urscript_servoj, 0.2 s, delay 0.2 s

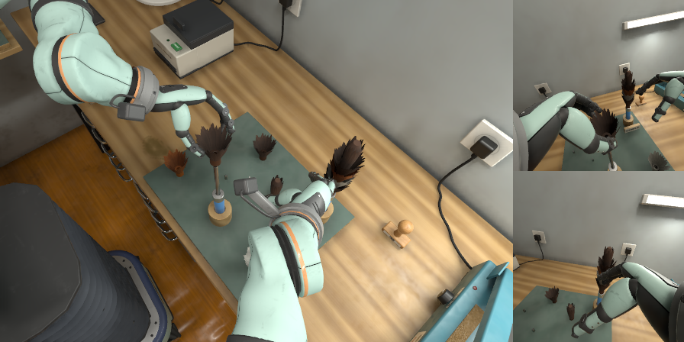R joints 80 92 -67 115 98 -42 81, 539 -238 281, 8 61 -79, 99 -14 -1, 79, tips 13 -7 104, 17 84 106, 3 86 105. L joints 109 33 -71 109 86 -96 159, 472 -117 323, 14 -54 -83, -97 -25 0, 47, tips 13 -12 104, 18 -74 106, 3 -69 106. Torso joints 224. Base. Camera 336 -392 764, 32 38 -87, 82 -57 5
servoj([1.4024, 1.6036, -1.1723, 2.0004, 1.7080, -0.7334, 1.4207]) # right
rq_move(4) # right
set_thumb([0.013, -0.007, 0.104]) # right
set_index([0.017, 0.084, 0.106]) # right
set_middle([0.003, 0.086, 0.105]) # right
servoj([1.9101, 0.5718, -1.2423, 1.8968, 1.5045, -1.6813, 2.7777]) # left
rq_move(107) # left
set_thumb([0.013, -0.012, 0.104]) # left
set_index([0.018, -0.074, 0.106]) # left
set_middle([0.003, -0.069, 0.106]) # left
set_torso([0.224])
set_base([0.000, 0.000, 0.0000])

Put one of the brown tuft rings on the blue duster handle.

set_index([0.017, 0.086, 0.106]) # right
servoj([1.8863, 0.5550, -1.2704, 1.9071, 1.4674, -1.6821, 2.7968]) # left
rq_move(155) # left
set_thumb([0.012, -0.021, 0.103]) # left
set_index([0.018, -0.073, 0.107]) # left
set_middle([0.004, -0.060, 0.104]) # left
